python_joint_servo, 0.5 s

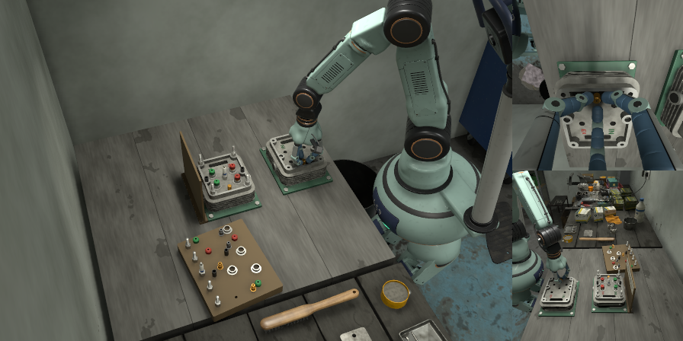R joints 34 5 136 10 32 -13, 245 -179 88, 0 0 -100, 86 -51 0, 15, tips 0 -16 146, 14 8 147, -14 8 147. Torso joints 238. Base. Camera 791 885 1287, -24 -64 -73, -94 34 1
arm.servo_j([0.601, 0.094, 2.372, 0.182, 0.552, -0.221])
arm.gripper.move(0.015)
arm.move_thumb(0.000, -0.016, 0.146)
arm.move_index(0.014, 0.008, 0.147)
arm.move_middle(-0.014, 0.008, 0.147)
torso.move(0.238)
base.move(0.000, 0.000, 0.000)

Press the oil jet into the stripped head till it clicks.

arm.servo_j([0.605, 0.066, 2.364, 0.173, 0.587, -0.213])
arm.gripper.move(0.016)
arm.move_thumb(0.000, -0.015, 0.146)
arm.move_index(0.013, 0.007, 0.147)
arm.move_middle(-0.013, 0.007, 0.147)
